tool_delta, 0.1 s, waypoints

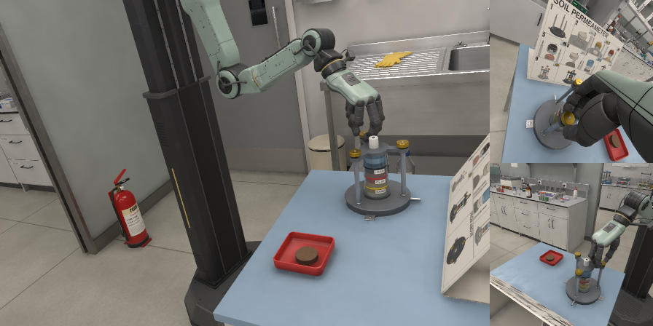R 242 392 956, 0 100 0, 49 0 -87, 22, tips 14 35 148, 32 77 150, 8 76 149, -13 52 68. Base. Camera 562, -8 40 91, 98 19 0

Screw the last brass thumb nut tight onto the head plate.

R501500486500500500512t503494500i499508500m500508500r500499504 B500500500
